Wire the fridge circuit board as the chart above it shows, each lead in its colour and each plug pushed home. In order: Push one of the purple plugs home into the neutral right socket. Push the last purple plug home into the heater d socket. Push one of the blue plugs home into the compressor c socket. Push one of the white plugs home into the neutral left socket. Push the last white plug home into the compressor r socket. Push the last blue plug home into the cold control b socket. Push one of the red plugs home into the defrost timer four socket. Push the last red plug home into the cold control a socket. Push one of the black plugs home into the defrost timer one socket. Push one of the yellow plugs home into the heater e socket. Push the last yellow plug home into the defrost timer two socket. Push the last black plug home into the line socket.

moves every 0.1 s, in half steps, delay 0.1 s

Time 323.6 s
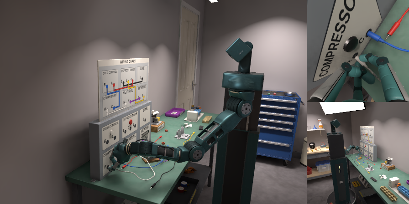C513 R449650534444579527571562466025t500529606i514508649m486508649e555627535

Ri511507498m488507498
Ri504502502m497502502
Rt500500501i499499504m501499504
Ri496498504m505497504
hold
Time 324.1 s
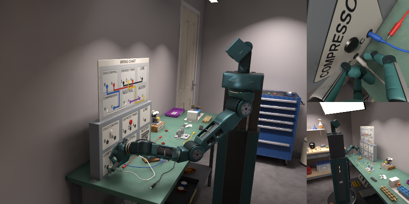C513 R449650534444579527571562466037t500529606i522513651m478513651e554627535

hold
hold
R513502494m500500501
R524504489
R526504489
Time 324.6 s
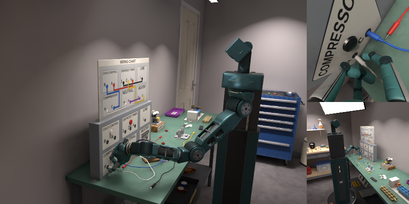C513 R450651533444579527571562466032t500529607i519511652m481511652e555628535

R520502490
R513502494
hold
hold
hold
Ri491495501m509495500
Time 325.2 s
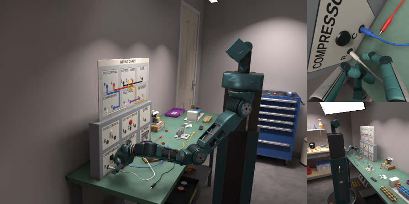C513 R454651532444579527571562466033t500529607i519511652m481511653e559631534

Ri479488489m522487487
Ri478487487m522487487
Ri480489486m519489486
Ri479488484m520488484
Rm520488484
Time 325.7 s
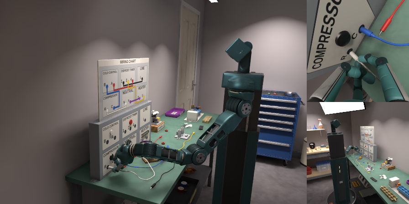C513 R454651532444579527571562466017t500529607i509505649m491505649e559631534

hold
Rt500500499
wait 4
R500496500
hold
hold
hold
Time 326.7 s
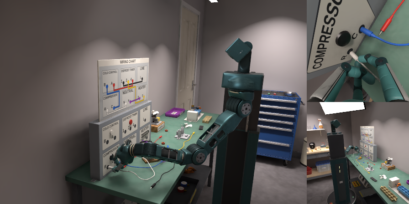C513 R454651532445579527571562466016t500529606i509505649m492505649e558631534

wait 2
R498500501
R496504501
R493502504
R488502508
R484502510
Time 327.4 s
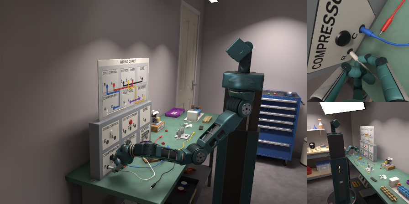C513 R453652532445579527571562466016t500529606i509505649m492505648e558630534

R481500513498500501500
R479500514
R479500514
R481500513
hold
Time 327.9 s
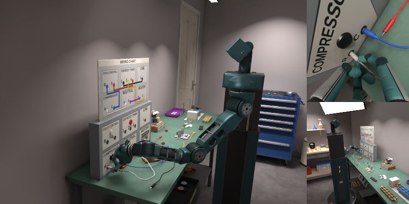C513 R452652533445579526571561466016t500529606i509505648m492505648e557629535

hold
R499498502501502502500
R510498497
R509500495
hold
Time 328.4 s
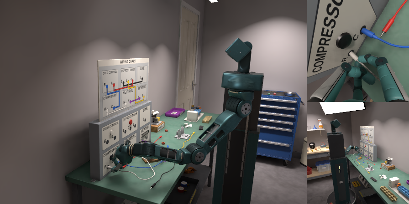C513 R452652533445579527571562465016t500529606i508505648m492505648e558630534

hold
R507498494
hold
R507498494500498500500i496498496m504498496
Ri511506498m489506498
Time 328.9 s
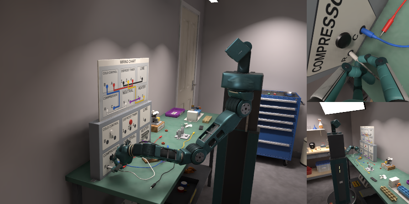C513 R453652533444579527570562465016t500529606i509505649m491505648e558630534

R507500496
R505500496i511506498m489506498
R501502502i507504502m493504502
R499502502t500500501i501501505m499501505
Ri497498504m503498504
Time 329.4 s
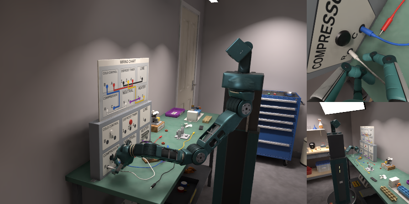C513 R453652532444579526571562466035t500529606i521512648m479512648e558631534

Ri497498504m503498504
hold
hold
hold
hold
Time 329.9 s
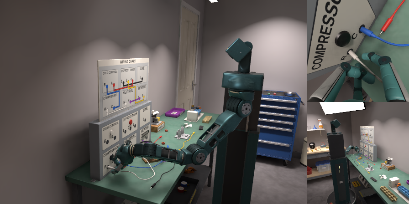C513 R453652532444579526571562466030t500529607i518510652m482510652e558631534

hold
R513476494
R528452490500502500500
R552442500501506502500
R574448519501510504500
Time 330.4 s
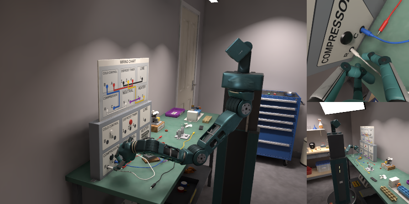C513 R459644531444578528570562464030t500529607i518510652m482510652e561633533

R581464548502514506500
R580480574502518508500
R577490585502522506500
R575494587503524505500
R576494589503526503500
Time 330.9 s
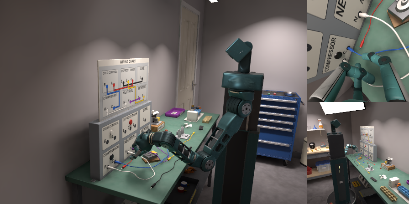C513 R481638550445574537559567455030t500529607i518510652m482510652e574644540

R576494589503528503500
R576494589502528501500
R574496590502528499500
R573496588500530500500
R573494588500532500500
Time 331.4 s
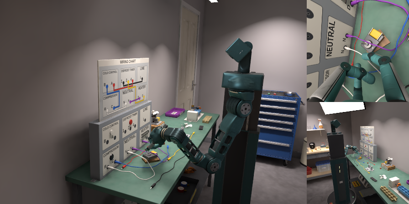C513 R501636574454573551545568442030t500529607i518510652m482510652e583650547

R573494586499534498500
R573494586499536498500
R573494588499538498500
R573494588499540496500
R571496586499542496500
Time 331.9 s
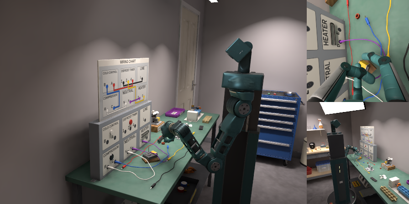C513 R520635595472574561526567431030t500529607i518510652m482510652e586652553

R567500587499544496500
R554512591497544495500
R534528588497542495500
R499550566499528496500
R470568541499512498500
